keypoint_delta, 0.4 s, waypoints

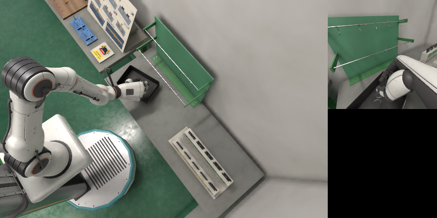R -127 1084 490, 17 75 64, 98 -6 -19, 4, tips 21 49 176, 23 85 178, 8 62 105, -14 57 94, -30 55 85. Base. Camera 1186, 0 96 28, 100 0 0

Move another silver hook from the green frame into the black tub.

R494504473580439525567438515t500500500i500500500m500500500r500501499l500500500
